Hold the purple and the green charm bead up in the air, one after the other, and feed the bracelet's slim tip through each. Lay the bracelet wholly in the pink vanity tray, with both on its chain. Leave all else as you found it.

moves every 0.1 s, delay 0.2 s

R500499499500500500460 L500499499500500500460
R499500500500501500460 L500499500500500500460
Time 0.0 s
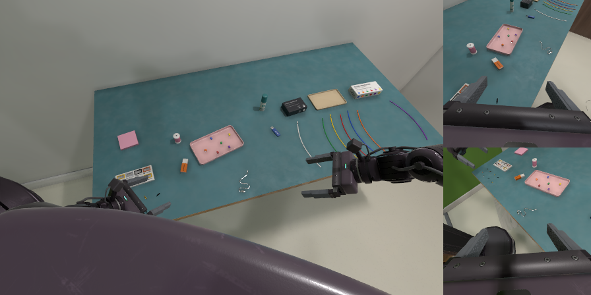C559 R568652320427566516532513594110e632565244 L456667314556561555570501428110e383558276

R497500501499503499460 L501499501500500501460
R494501504498507498460 L503498503
R490502507497512497460 L505497504499501501500
R487503508496514496460 L506496506498501502460
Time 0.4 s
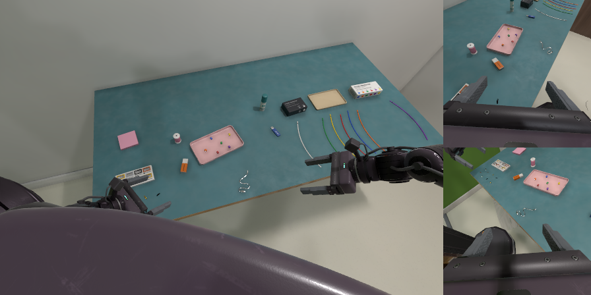C559 R567652321428567518535514593087e632565244 L456667315556562555570501428107e383558276

R486503509496516496469 L507495509497501503460
R486503510496517496500 L510494512497502504460
R486502511496517496500 L512493514497502505461
R486502510495517496500 L512492515496502505500
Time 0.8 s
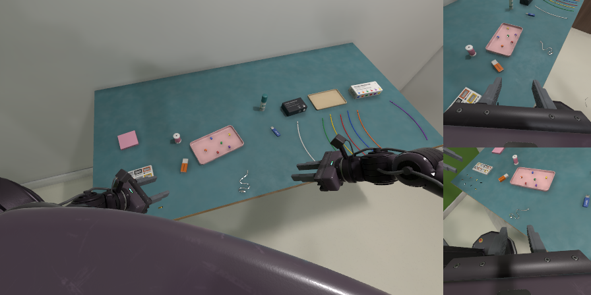C559 R562654325437572529556516581034e632567243 L459666319555566552569501427049e383556278

R486503510495517495500 L513492516496502505500
R486503509496517495500 L513492517496502505500
R486503509496517496500 L513492516496502505500
R487503509495516496500 L513492515496503505500
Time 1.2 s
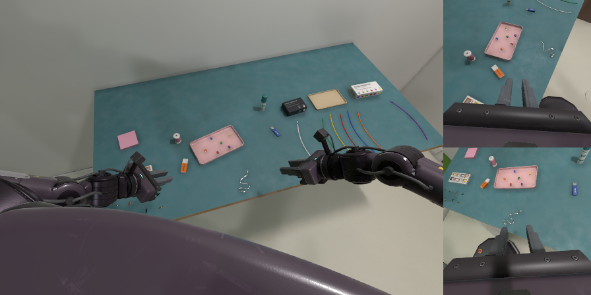C559 R555656330451579538576517563034e629570246 L465663326551572547566502425017e384553281

R487503509495516495500 L513491516496503505500
R487503509495517495500 L513491517496502505500
R486503508495517495500 L513492516496502505500
R486503508496517495500 L513492516495502505500
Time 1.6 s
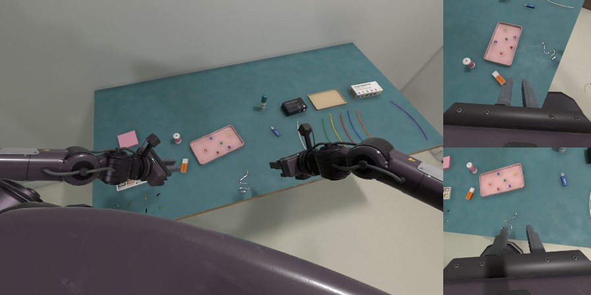C559 R549657334467585542590515540034e625574254 L471659334547579540563502422017e384556281

R487503508496517495500 L512491516495502505500
R487502508495517496500 L512491515496502505500
R487502508495517496500 L512492515496502506500
R487503507495517495500 L512493513497502505500
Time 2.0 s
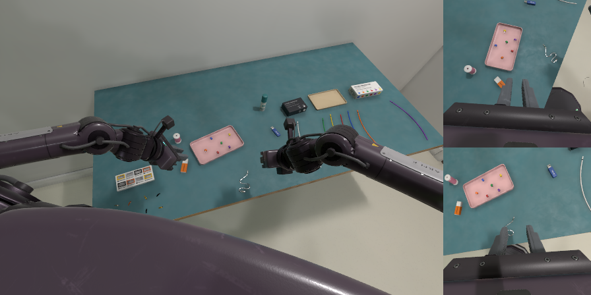C559 R543659338484589542598511514034e616578264 L476656341542584534561502421017e386567281

R487502507495516495500 L511493511497502504500
R487502506496516496500 L508495508497502503500
R488502506496515496500 L506496506498501503500
R490502504497511497500 L505497503
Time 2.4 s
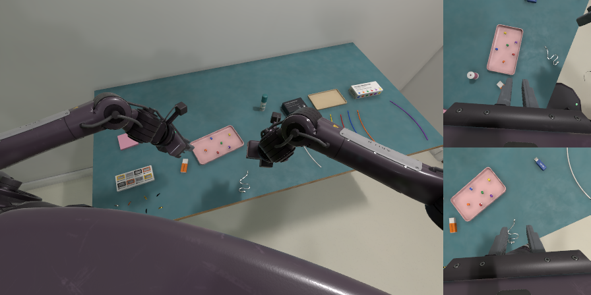C559 R537660342501593537599504488034e602582275 L481653348537589528558501419017e393579285

R491502504 L503497502499500501500
R494502502500502499500 L502498500
hold
R500500499500500500500
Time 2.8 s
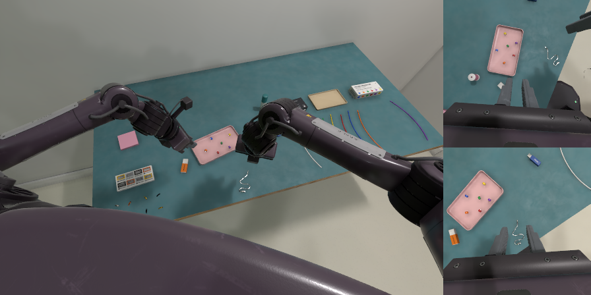C559 R533662344508594533597500475034e591584281 L483652349535590526558501418017e397583288

hold
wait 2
R501498498 L501499498
hold
L501498497
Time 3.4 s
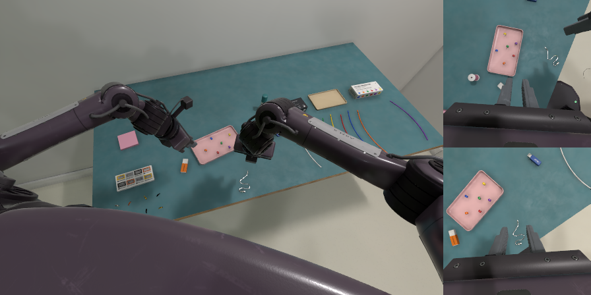C559 R532662345509594533597500475034e589584282 L483652350535590526558501418017e397583289

R501499498
hold
hold
L500500499
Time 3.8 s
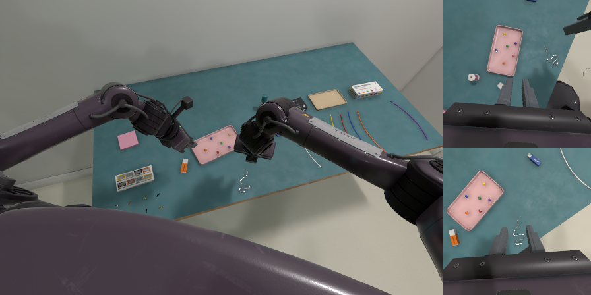C559 R532662345509594533597500475034e589584282 L483652349535590526558501418017e397583289

R501503499e499500502 L500503499e502507501
R501509498e499507502 L501509498e502513501
R501515498e499515501 L501516498e502519501
R500521499e499520500 L501521499e502522501
R500526499e498522500 L500525499e503524501
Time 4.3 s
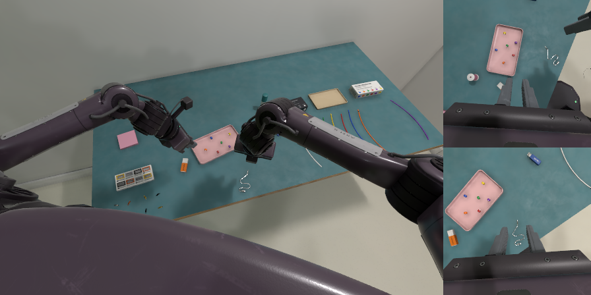C559 R533662345509594533597500475034e589583282 L483652349535590526558501418017e397583289

R500524498e498521500 L500522499e502523501
R501519498e499520501 L501519499e502522501
R501518499e499519501 L501518499e502522502
R501519499e499520501 L501519498e502522501
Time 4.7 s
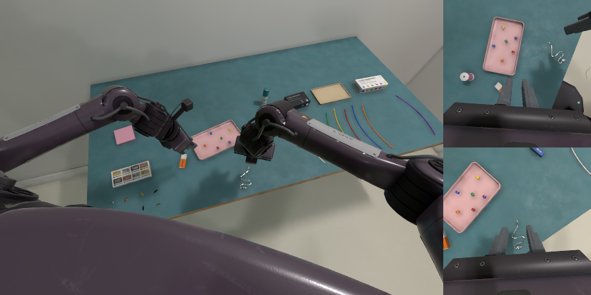C559 R532664345509594533597500475034e589584282 L483654349535590526558501418017e397584288

R501519499e499520500 L500519499e502522501
R500519498e499520500 L500519499e502521501
R500519498e499519501 L500519498e502521502
R500519499e499520501 L501519498e502522502
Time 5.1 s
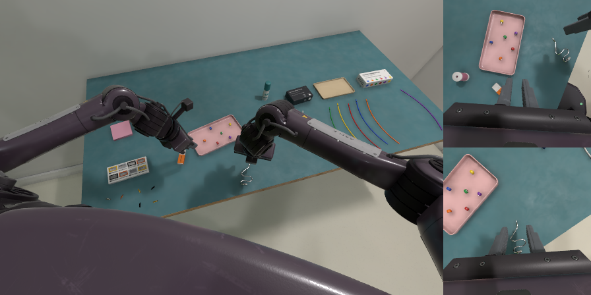C559 R532663345509594533597500475034e589584282 L483654349535590526558501418017e397584288

R501520499e499521501 L501520499e502523502
R501520499e499521500 L501520499e502523501
R501519499e499520500 L500519499e502522501
R500515498e499518501 L500515499e501520502
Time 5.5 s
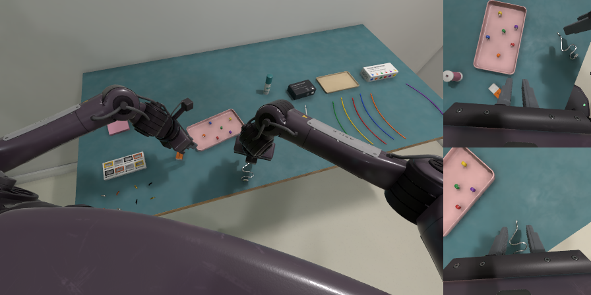C559 R532663345509594533597500475034e589584282 L483654349535590526558501418017e397583288

R500509498e500514502 L500509498e501516503
hold
hold
R501499499
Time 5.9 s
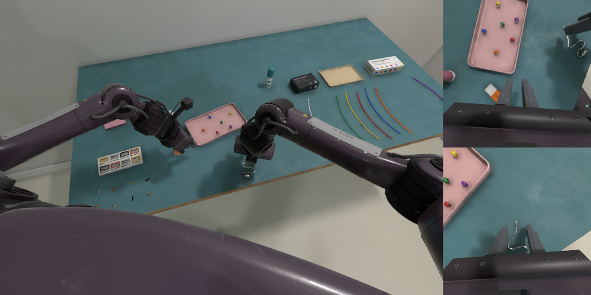C559 R532662345509594533597500475034e589583282 L483652349535590526558501418017e397583289

hold
hold
R500500499499501501483
R500502499495504502500
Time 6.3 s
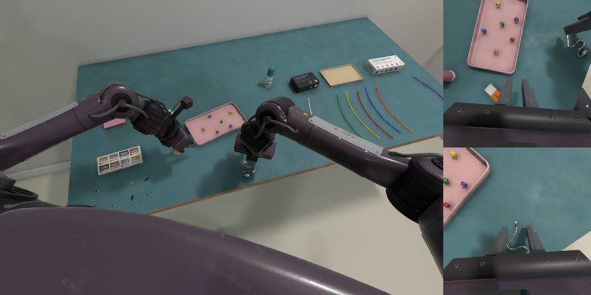C559 R533661345509594533597500475034e589583283 L483652349535590526558501418017e397583289

R500504498491506504500
R498505498489507505500
R499504498489508505500
R499504498489508504500
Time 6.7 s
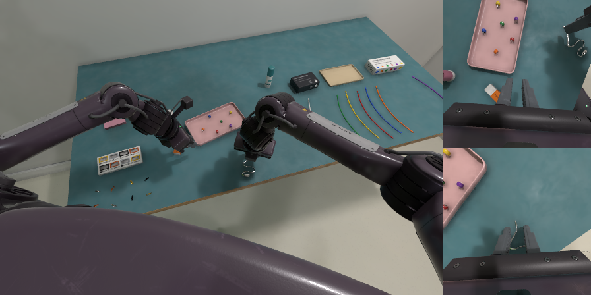C559 R532662345508596528596500471023e587583284 L483652349535590526558501418017e397583289

R499504498489508504500 L501499499
R498503498489508505500
R499503498490507504500
R500503498494504502500
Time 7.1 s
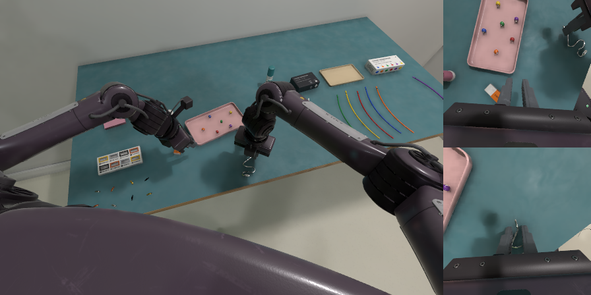C559 R532665345504599510591501460017e579583286 L483652349535590526558501418017e397583289

R500502498
R500502498
R501502498
R501502499
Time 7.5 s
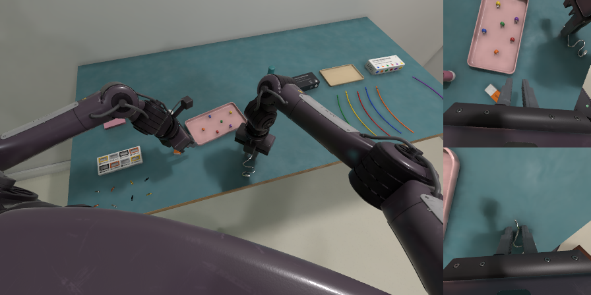C559 R531666344499600498588500452017e574581288 L483652349535590526558501418017e397583289

R501503499
R500503498
R500503498
R501499498
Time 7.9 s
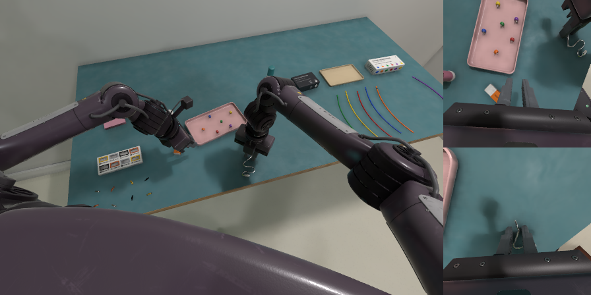C559 R531667344499600498588500452017e574582288 L483652349535590526558501418017e397583289

hold
hold
hold
hold
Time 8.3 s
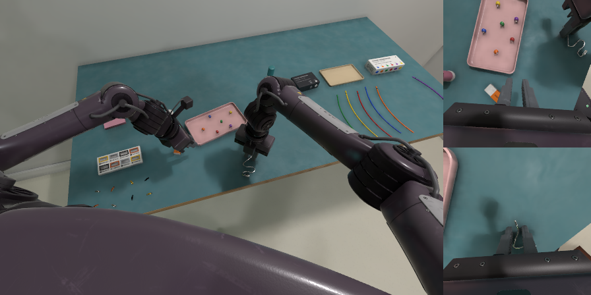C559 R531667344499600498588500452017e574582288 L483652349535590526558501418017e397583289

hold
R500500499500500500483
hold
hold
hold
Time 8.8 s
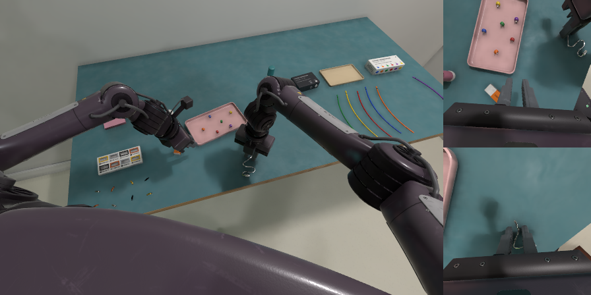C559 R531667344499600498588500452017e574582288 L483652349535590526558501418017e397583289

hold
hold
hold
hold
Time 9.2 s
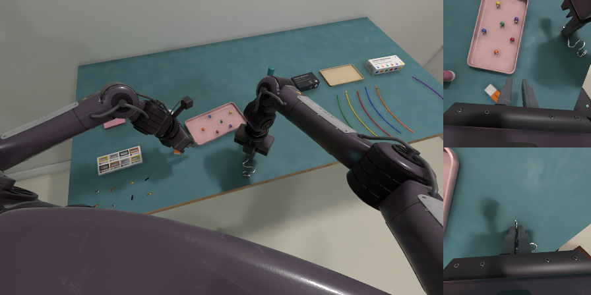C559 R531667344499600498588500452003e574582288 L483652349535590526558501418017e397583289

R502494498 L503499500
R502486498500500501500e505492503 L506499503
R503472499503498505500e525485501 L510499507500501501500
R505461497506496509500e543479497 L515499511499502501500
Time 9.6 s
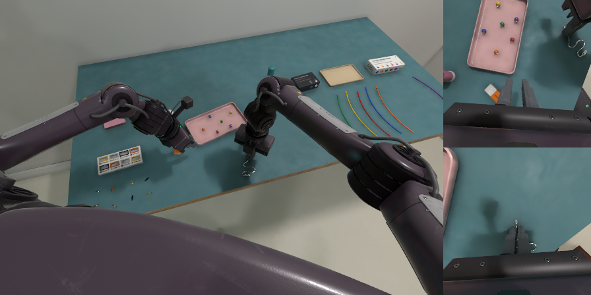C559 R531667344499600498588500452003e574582288 L483652349535590526558501418017e398583289

R507454495508496512500e551474492 L521499514499502501500
R507450494509495514500e552470487 L525500517499502502500
R506448494509494515500e548473482 L526499520499502502500
R506449494508494515500e541483478 L527499521499502502500
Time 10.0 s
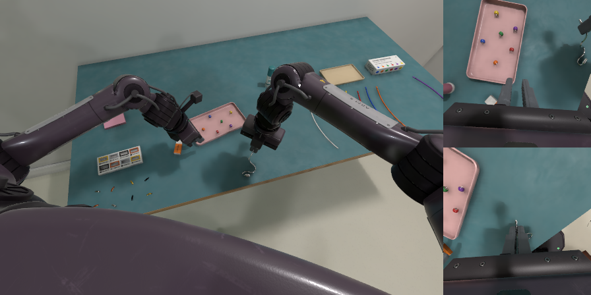C559 R532654344490599505589511456003e591573286 L488652354535591524556501417017e405589294

R506455495509495515500e536493474 L527500521499502502500
R507462495510495515500 L527499521499502502500
R508471494510495515500 L527499520499502501500
R509478493511495514500 L527500520499502501500
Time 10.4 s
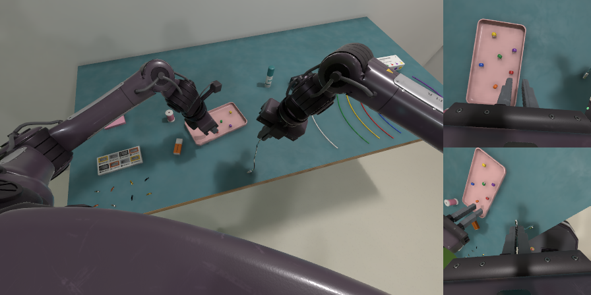C559 R535630342466592518586538467003e610565277 L501652364533592521553501415017e419593304

R509483494511496514500 L524503518500502502500
R509486494511496514500 L519506515500502502500
R509488493511496512500 L511511508
R508488494510497511500 L504514503
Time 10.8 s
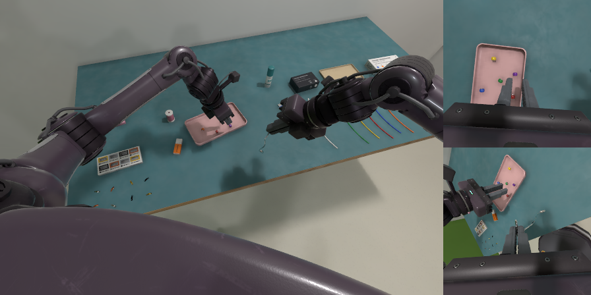C559 R539620339446579528578560481003e622567261 L512653374531593518550500413017e433592313

R505491496507498508500 L499514499
R502495497504498505500 L498508499
L499503499
R500499499
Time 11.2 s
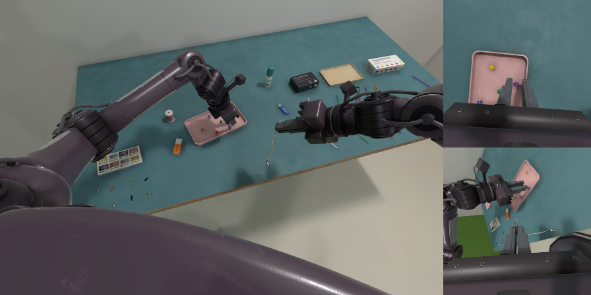C559 R542615338433565536568573494003e628570249 L515659376531594518549500413017e438593314

hold
L499499499
hold
hold
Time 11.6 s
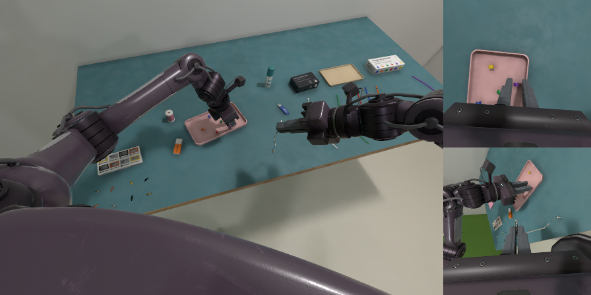C559 R543615337431563536566575495003e629570247 L515660376531593518549500413017e438593314

hold
R499500499 L499499500
hold
R499500499
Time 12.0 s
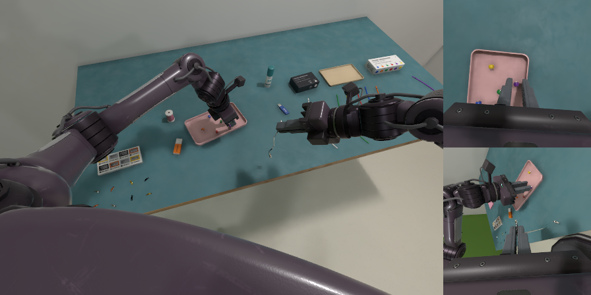C559 R543615337431563536566575495003e629570247 L515660376531593518549500413017e438593314

hold
hold
R499499499
hold
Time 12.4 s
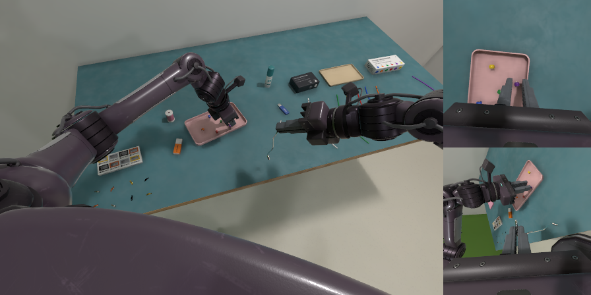C559 R542615337431563536566575495003e629570247 L515660377531593518549500413017e438593314

hold
hold
hold
hold
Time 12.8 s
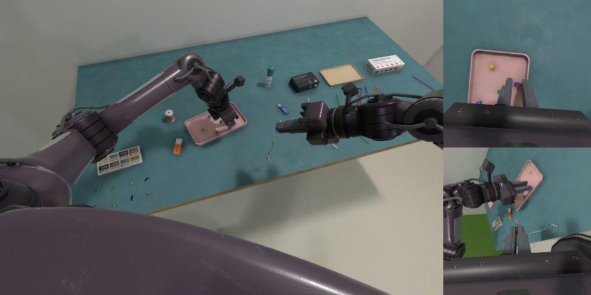C559 R542615337431563536566575495003e629570247 L515660377531593518549500413017e438593314

hold
hold
hold
hold
